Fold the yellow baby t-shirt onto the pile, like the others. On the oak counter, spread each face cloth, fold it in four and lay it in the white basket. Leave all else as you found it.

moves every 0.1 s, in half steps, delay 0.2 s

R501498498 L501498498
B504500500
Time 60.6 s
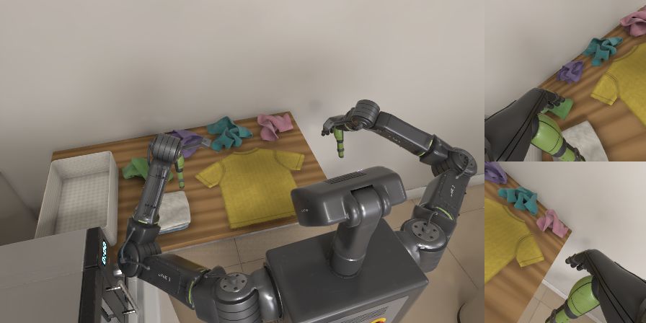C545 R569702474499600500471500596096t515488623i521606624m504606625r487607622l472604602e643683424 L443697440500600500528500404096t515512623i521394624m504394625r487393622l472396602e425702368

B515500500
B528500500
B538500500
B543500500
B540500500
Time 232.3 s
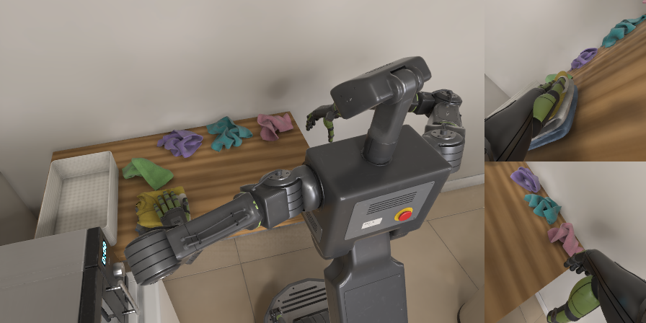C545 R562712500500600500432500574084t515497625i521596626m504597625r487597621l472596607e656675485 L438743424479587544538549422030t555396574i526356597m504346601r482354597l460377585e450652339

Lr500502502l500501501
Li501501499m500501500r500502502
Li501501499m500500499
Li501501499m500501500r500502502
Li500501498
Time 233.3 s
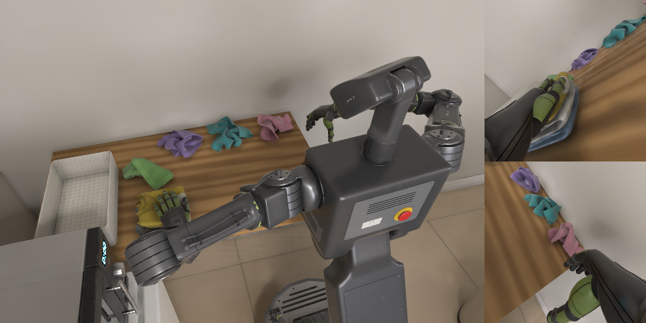C545 R562712500500600500432500574084t515497625i521596626m504597625r487597621l472596607e656675485 L438742424479587544538549421030t555396574i527357595m504346602r482356598l460377585e451652339

L507456507497504501500t502500500i499502504m500500499r500499499
L509460512494506499500r500499499
L510464522495508497500i500500501m500500499
L513468532493510496500t501500500r500501500
L516470538492510498500
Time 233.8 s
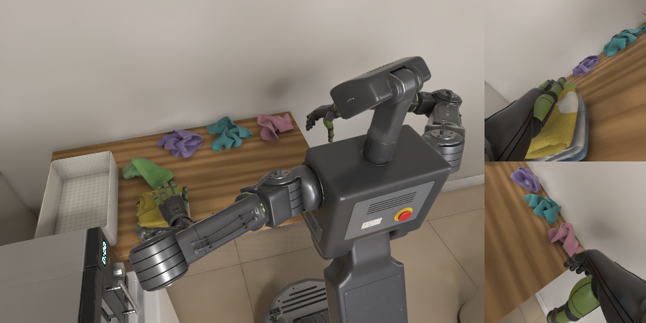C545 R562712500500600500432500574084t515497625i521596626m504597625r487597621l472596607e656675485 L439730426481589542536546419029t556396575i527357597m504347602r483357600l460378585e456645333

L519472542492510498500t501500500r500501500
L518474544492510498500t499500500r500495494
L516474543492508498500
L514476542492508498500t499500500
L513476541492508498500e483470546
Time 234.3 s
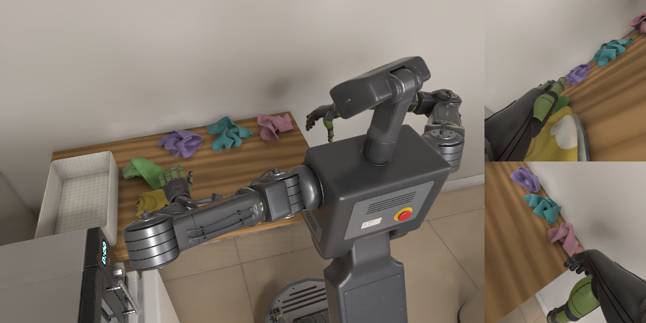C545 R562712500500600500432500574084t515497625i521596626m504597625r487597621l472596607e656675485 L443723437488592536529538412029t556396575i527357597m504347602r483360603l460378585e453639340

L508476540492506498500e485460554
L508478540491504499500e488450565
L510480541489504498500r500501500e494442578
L512480542490506496500r499497496e502440585
L512480545490506496500e507444584
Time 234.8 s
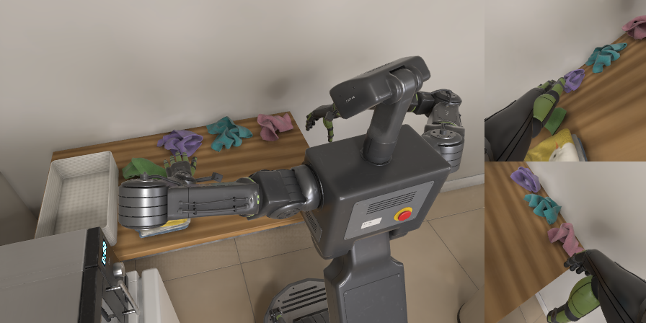C545 R562712500500600500432500574084t515497625i521596626m504597625r487597621l472596607e656675485 L445718448492596528525529408029t555396575i527357597m504347602r483358601l460378585e449629354

L509482546491506499500e511452582
L509486536494506499500e512468561
L507492516r500497496e507488528
L503496499500500500500r500501500e500498504
Lr500497496
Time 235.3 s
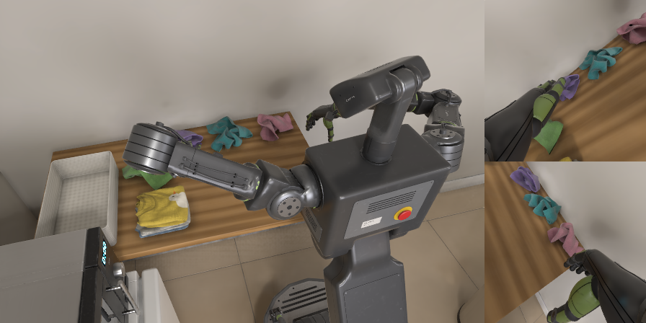C545 R562713500500600500432500574084t515497625i521596626m504597625r487597621l472596607e656675485 L447715459495598520521520404029t555396575i527357597m504347602r482358601l460378585e451615376

hold
hold
L502498501t503502501i500501502m500500501r500499498
Lt519519511i498509510m500506506r500499498
Lt521547530i497519518m500519516r501504504l502502503
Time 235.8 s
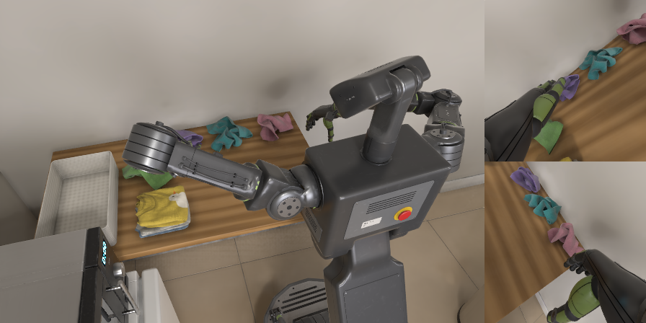C545 R562712500500600500432500574084t515497625i521596626m504597625r487597621l472596607e656675485 L447715459495598520521521404030t555396575i527357597m504347602r483358602l460378585e451615376

Lt499575543i496527521m500536520r503519513l506509511
Lt456589539i496526516m499533515r504526515l510516515
Lt445570520i498518509m499523508r503523511l510516514
Lt460540503m500513502r502513505l506509507
Lt483518497i500502501r501508502
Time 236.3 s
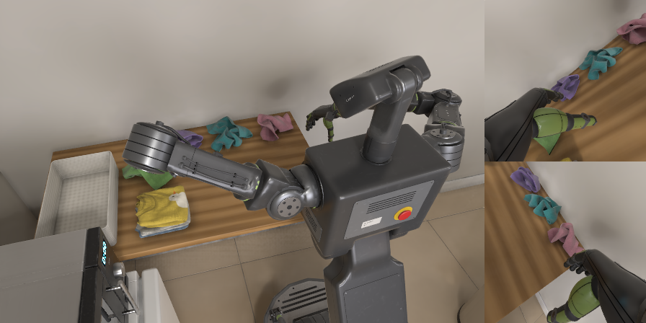C545 R562712500500600500432500574084t515497625i521596626m504597625r487597621l472596607e656675485 L447715459495598520521521404083t548485625i522390622m504384624r486383618l468390598e451615377

Lt490507498
hold
L506496499502500497500
L509494501504502493500
L512492503506506490500
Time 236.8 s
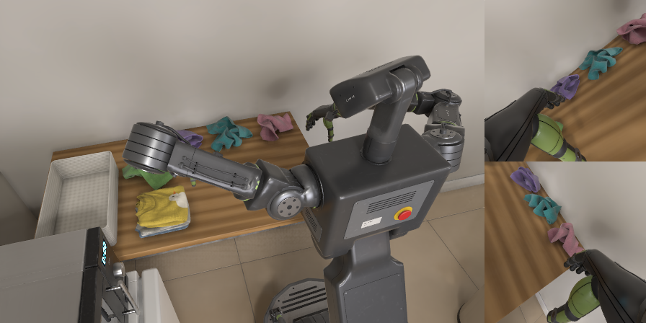C545 R562712500500600500432500574084t515497625i521596626m504597625r487597621l472596607e656675485 L447715459496598520521521405096t516512623i521394624m504394625r488394621l472395602e451615377

L517492506507508485500e488528474
L522494506507510481500e486534473
L525494506508512479500e481548465
L529496506506514478500
L532502505504516479500
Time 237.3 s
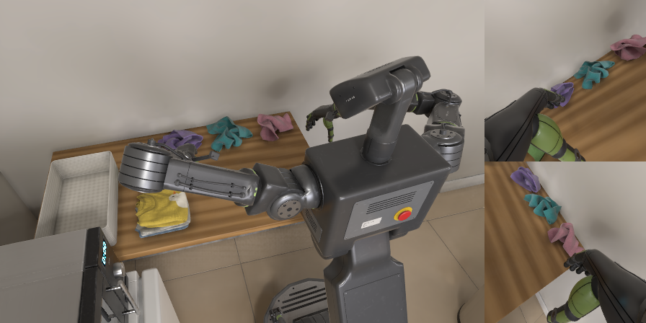C545 R562712500500600500432500574084t515497625i521596626m504597625r487597621l472596607e656675485 L452713461511596526518524404096t515513623i521394624m504394625r488394621l472395602e448621370

L535508505501518479500e478582470
L535512508497518482500e479592480
L535520512494516487500e481598488
L532526517489514491500e483600504
L529530525487514494500
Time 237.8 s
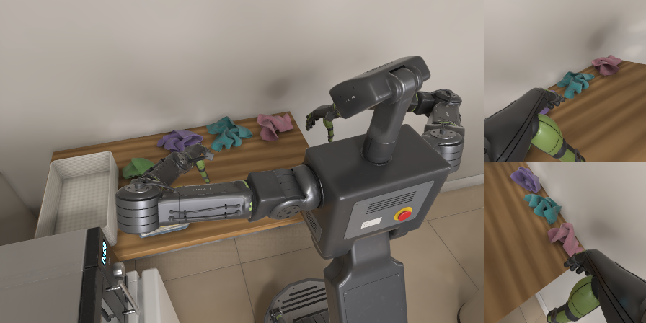C545 R562712500500600500432500574084t515497625i521596626m504597625r487597621l472596607e656675485 L462716463533592523506522403096t515513623i521394624m504394625r488394621l472395602e442642361

L524530534486510501500e489596538
L519528542483504508500e495590551
L516520554484500514500e499580567
L512516561484494518500e502568577
L506502567487488520500
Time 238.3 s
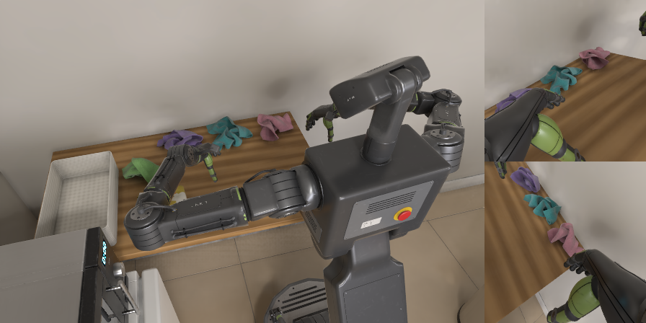C545 R562712500500600500432500574084t515497625i521596626m504597625r487597621l472596607e656675485 L468724472535594507498508400096t515513623i521394624m504394625r488394621l472395602e439669369

L504490570491484523500
L501480571494480525500
L502470569500478523500
L502464562503478523500
L502462555505478519500e516500569
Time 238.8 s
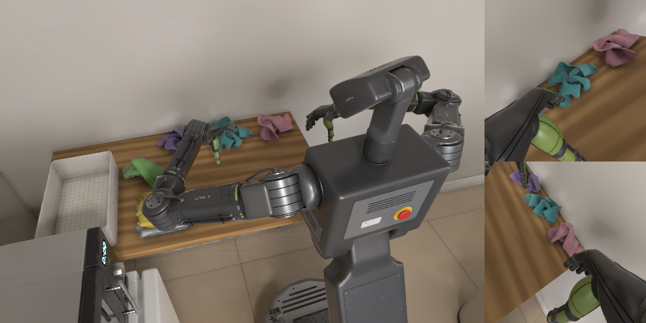C545 R562712500500600500432500574084t515497625i521596626m504597625r487597621l472596607e656675485 L469724490518598500509499400096t515513623i521394624m504394625r488394621l472395602e441683391

L502460546505482515500
L501464536506484513500
L503472525505488510500
L503482514503494507500
L502490504
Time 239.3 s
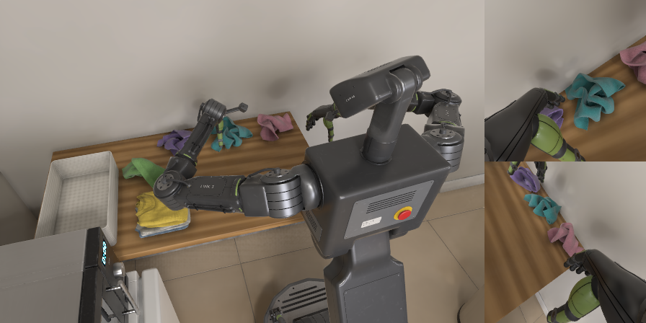C545 R562712500500600500432500574084t515497625i521596626m504597625r487597621l472596607e656675485 L468714505500600506528506404096t515513623i521394624m504394625r488394621l472395602e445684408

hold
L501498498500500500500
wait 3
L501504498t500487501i500507501m500509500r500509500l500506503
L500508500500498500500t500483501i500512501m500513500r500513500l500509505
L499510502t500486500i500514500m500513500r500513500
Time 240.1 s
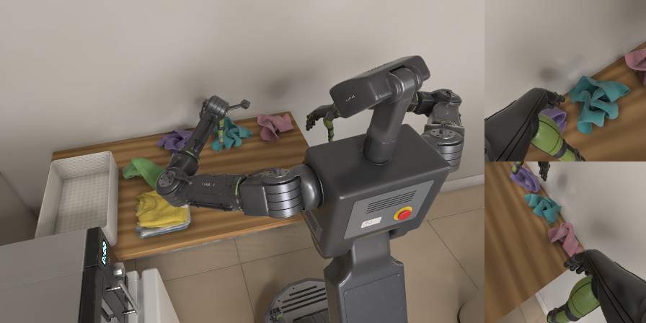C545 R562712500500600500432500574084t515497625i521596626m504597625r487597621l472596607e656675485 L468712507498600506530507405096t515513623i521394624m504394625r488394621l472395602e446684411

L501510503500498500500t500488500i500512500m500513500r500513500l500506503
L501510503t500486500i500512500m500512500r500513500l500510503
L502510501t500487500i500513500m500512500r500512500l500511502
L500510500500498500500t500495500i500511500m500511500r500506500l500512501
L499510502t500498500i500505500m500505500r500505500l500505500
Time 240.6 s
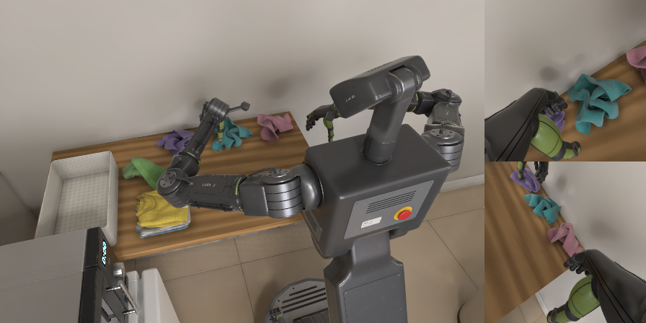C545 R562712500500600500432500574084t515497625i521596626m504597625r487597621l472596607e656675485 L468716508498600506531506405060t515490624i521414625m504414625r488415621l472408608e447685412

L499510502t500501500i499500500m500499500r500504500l500506500
L499510502500498500500t500495500i500502500m499500500
L501510503t500498500i500501500m500502500
L502510501t500496500i500503500m500502500
L502510501500498500500t500501500i500501500m500499500
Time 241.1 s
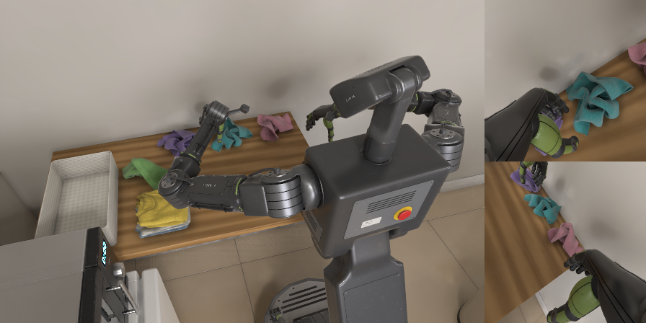C545 R562712500500600500432500574084t515497625i521596626m504597625r487597621l472596607e656675485 L467719509498600506533506406045t515483624i521424625m504422625r488424621l472421609e448687412

L499510502i500499500m500501500
L499510502i500499500
L500510500
L502510501500498500500
L501510503
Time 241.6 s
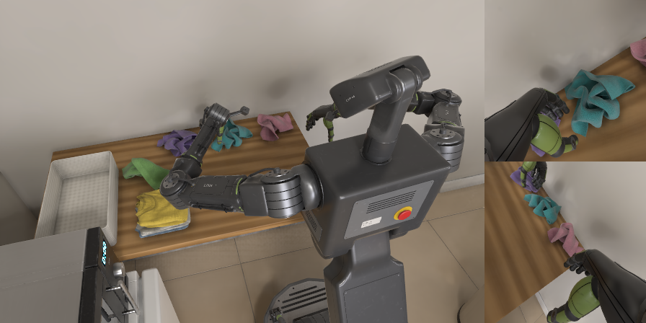C545 R562712500500600500432500574084t515497625i521596626m504597625r487597621l472596607e656675485 L467723510498600506534506406042t515482624i521425625m504424625r488424621l472422609e449688412

L501508503
L499508502500498500500
L500504500
hold
hold
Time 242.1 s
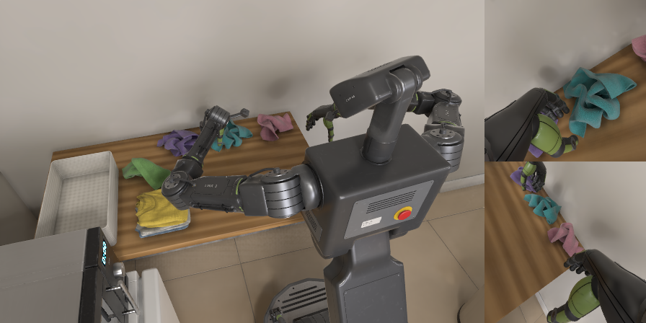C545 R562712500500600500432500574084t515497625i521596626m504597625r487597621l472596607e656675485 L467726511498600505535506407042t515482624i521425625m504425625r488424621l472422609e449690413

L507488500502512501500t500498500i500501500r500502500l500502500
L513480501504524500500t500492499i500504500m500502500
L515478502506528501500t500497500i500501500m500501500
L515480502506528501500t500492499i500505499m500503500
L517482503507528500500t500502500i500499500m500501500
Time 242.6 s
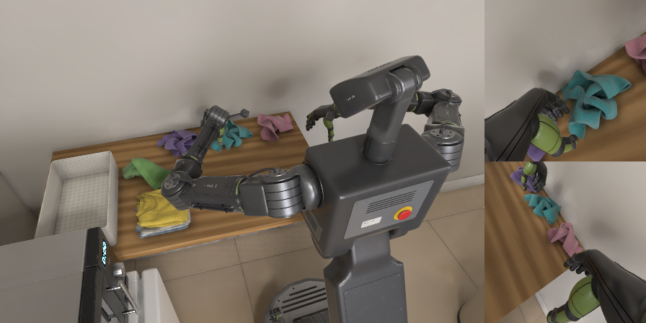C545 R562712500500600500432500574084t515497625i521596626m504597625r487597621l472596607e656675485 L468725511498600506530507405041t515481624i521426625m504425625r488425621l472423609e449689412

L518482504506528499500i500499500e493488496
L517486503504528500500
L516488505506528501500
L518490504507528500500
L518490504507528500500
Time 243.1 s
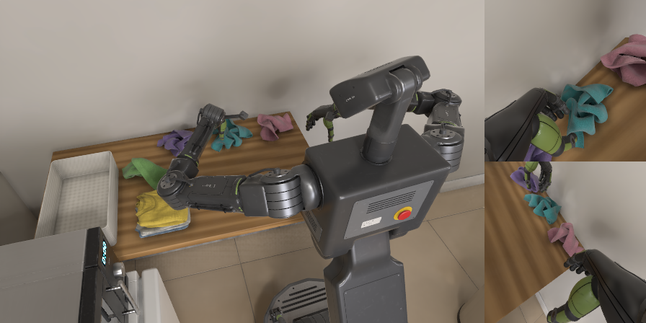C545 R562712500500600500432500574084t515497625i521596626m504597625r487597621l472596607e656675485 L473720513500599513500513401036t515478624i521427625m504427625r488426621l472424609e447686411

L518494504506528499500
L517496506506528499500
L519498507507528497500
L519500507507528497500
L521500508505528496500
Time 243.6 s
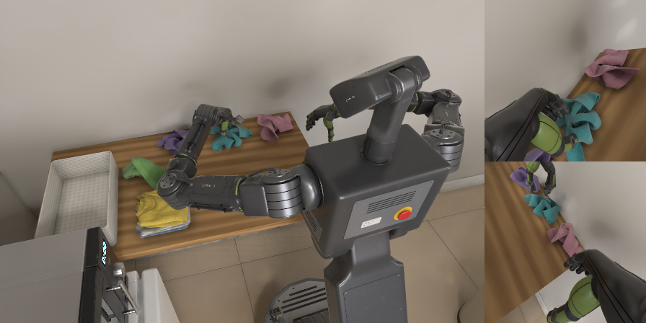C545 R562712500500600500432500574084t515497625i521596626m504597625r487597621l472596607e656675485 L477719515505598518474519405036t515479624i521427625m504427625r488426621l472424609e447686411

L521500508505528496500
L520500510507528497500
L520502510507528497500
L522502511507528497500
L522504511507528497500
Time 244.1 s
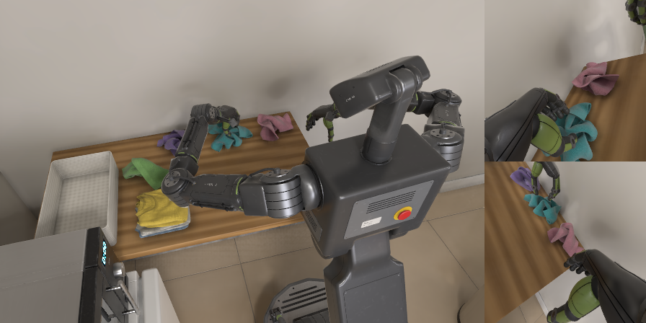C545 R562712500500600500432500574084t515497625i521596626m504597625r487597621l472596607e656675485 L482719517513597521453524415036t515479624i521427625m504427625r488426621l472424609e450688415

L522506511506528499500
L519506512504526498500
L512502507504516498500
hold
hold
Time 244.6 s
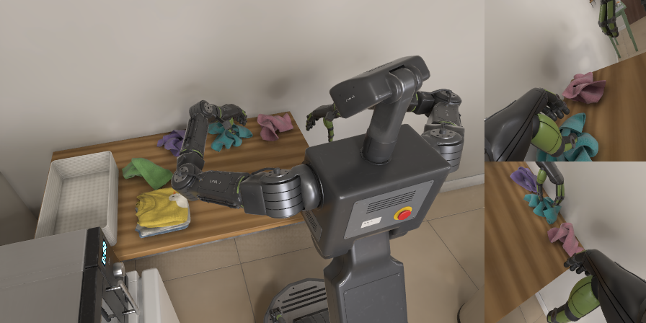C545 R562712500500600500432500574084t515497625i521596626m504597625r487597621l472596607e656675485 L488721521521595521433530432036t515479624i521427625m504427625r488426621l472424609e456691423

hold
hold
hold
hold
L499498497
hold
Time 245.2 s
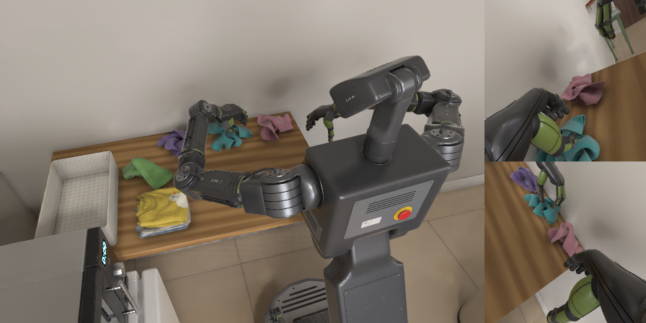C545 R562712500500600500432500574084t515497625i521596626m504597625r487597621l472596607e656675485 L489721522523595522430531435036t515479624i521427625m504427625r488426621l472424609e456691423

hold
hold
L502506501505502496500
L500512504508502491500
L499516506509500489500
L498516503511498490500
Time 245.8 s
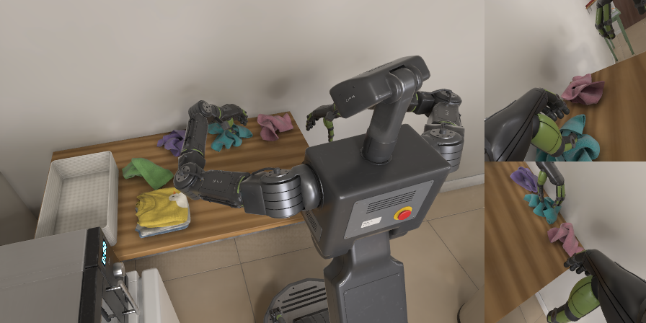C545 R562712500500600500432500574084t515497625i521596626m504597625r487597621l472596607e656675485 L489722522524594523430533436037t515479624i521427625m504427625r488426621l472424609e456692423

L499516502511500490500
L499516502507500493500
L502514501503500495500
L503514502
L503516502
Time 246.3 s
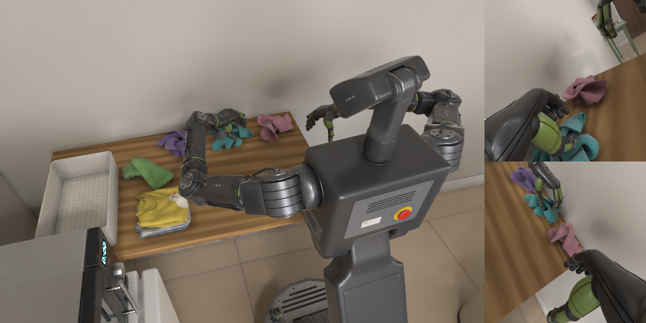C545 R562712500500600500432500574084t515497625i521596626m504597625r487597621l472596607e656675485 L488727524533590530434544439037t515479624i521427625m504427625r488426621l472424609e459698422

L504514500
L504508498
Lt500501501
hold
L501498498
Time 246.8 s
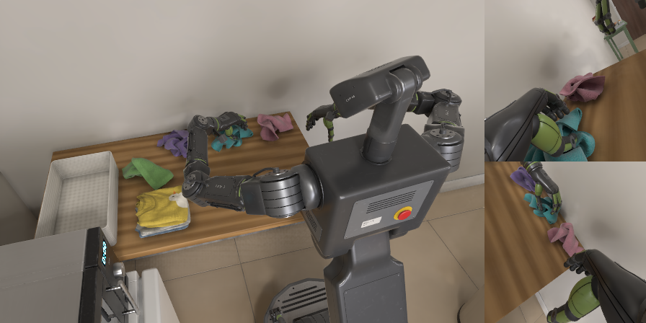C545 R562712500500600500432500574084t515497625i521596626m504597625r487597621l472596607e656675485 L489731525534589531435545440036t515479624i521427625m504427625r488426621l472424609e461700423

Lt500496500i500504500m500504500r500504500l500506500
Lt500495500
Li500504500m500504500r500505500l501505500
Lt499496500i500504500m500504500r500504500l501505500
Lt499496500i500504500m500504500r500504500l500505500
Lt500496500i500504500m500504500r500504500l500505500
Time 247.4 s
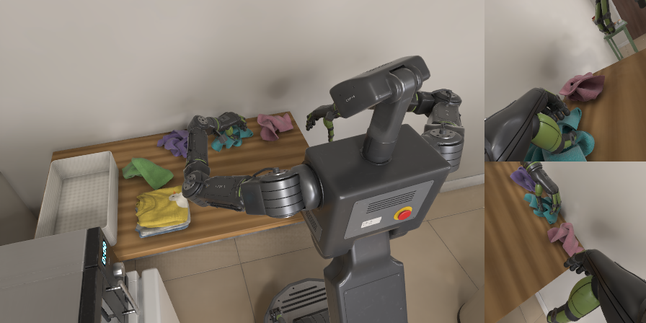C545 R562712500500600500432500574084t515497625i521596626m504597625r487597621l472596607e656675485 L489731525533589531435545439028t516474624i521431625m504431625r488430621l472430609e461700423

Lt500496500i500504500m500504500r500504500l500505500
Lt500496500i500504500m500504500r500504500l500505500
Lt500496500i500504500m500505500r500504500l500505500
Lt500495500i500504500m500505500r500504500l500505500
Lt500495500i500504500m500505500r500504500l500505500
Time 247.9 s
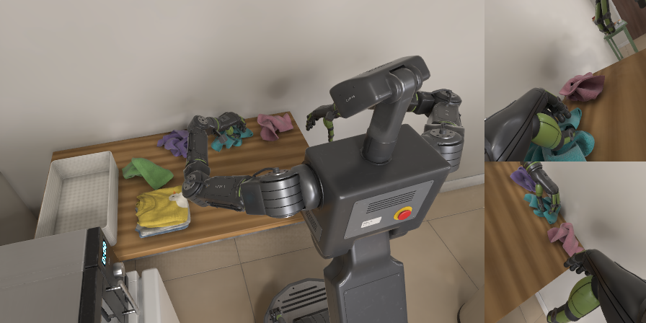C545 R562712500500600500432500574084t515497625i521596626m504597625r487597621l472596607e656675485 L489731525533589531435545440016t515468624i521437625m504437625r488437621l472438609e461700423

Lt500495500i500505500m500505500r500505500l500505500
Lt500495500i500505500m500505500r500505500l500505500
Lt500495500i500505500m500505500r500505500l500505500
Lt500494500i500506500m500506500r500505500l501505500
Lt500492499i500507499m500506499r500505500
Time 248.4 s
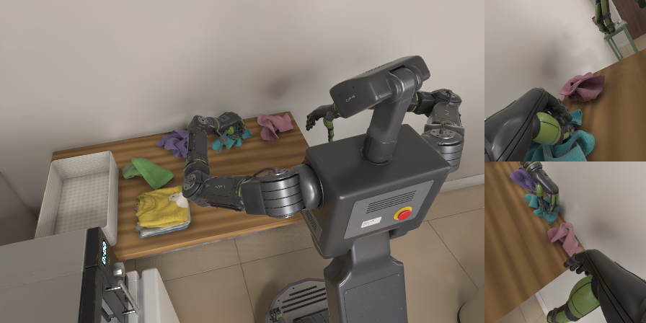C545 R562712500500600500432500574084t515497625i521596626m504597625r487597621l472596607e656675485 L489731525534589531435545440003t515462625i521443626m504445626r488444622l472446609e461700423

Lt500496499i500509498m500507499r500505500
Lt500490497i499507498m500504498r500505500l500501500
Lt501481494i499511496m501506497
Lt502473490i498514494m501508495
Lt502472489
